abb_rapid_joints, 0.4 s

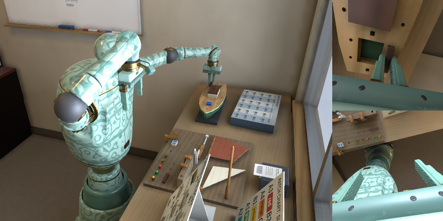R joints 148 47 -86 112 -97 143 -160, 303 -199 1278, 0 0 -100, 0 -100 0, 110. L joints 101 72 -99 40 -118 105 -155, 426 707 963, 0 0 -100, -100 0 0, 13. Torso joints 305. Base. Camera 745 -1089 1800, -29 82 -50, 94 33 -1
T_ROB_R: MoveAbsJ [148.4,46.8,-86.5,112.4,-97.0,143.5,-160.2], vmax, fine, tool0;
T_ROB_R: g_MoveTo 110.0;
T_ROB_L: MoveAbsJ [101.4,71.6,-99.2,39.6,-117.6,104.9,-155.1], vmax, fine, tool0;
T_ROB_L: g_MoveTo 12.8;
Set_torso [304.9];
Set_base [0.0,0.0,0.0];

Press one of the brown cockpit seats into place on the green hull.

T_ROB_R: MoveAbsJ [148.4,46.7,-86.5,112.4,-97.0,143.5,-160.2], vmax, fine, tool0;
T_ROB_L: MoveAbsJ [99.8,71.3,-98.8,39.0,-116.3,103.5,-154.7], vmax, fine, tool0;
T_ROB_L: g_MoveTo 0.0;
Set_base [0.0,0.2,0.0];
